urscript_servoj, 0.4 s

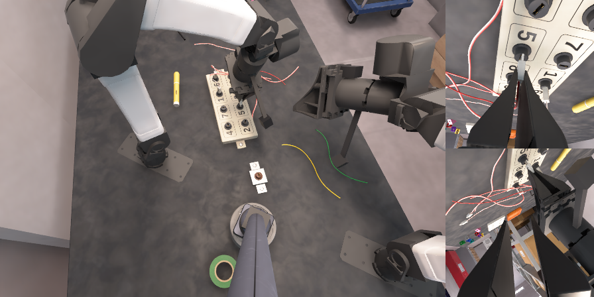R joints 44 -14 130 11 67 12, 265 4 139, 26 80 -55, -76 52 39, 24. L joints 38 -1 119 56 113 76, 291 157 56, 30 27 -91, -63 78 2, 6. Camera -105 25 593, 40 19 -90, 43 -90 0
servoj([0.7753, -0.2514, 2.2710, 0.1838, 1.1756, 0.2096]) # right
rq_move(174) # right
servoj([0.6607, -0.0098, 2.0851, 0.9842, 1.9807, 1.3208]) # left
rq_move(235) # left

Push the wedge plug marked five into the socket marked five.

servoj([0.6514, -0.0236, 2.1063, 0.9493, 1.9856, 1.2869]) # left
rq_move(255) # left
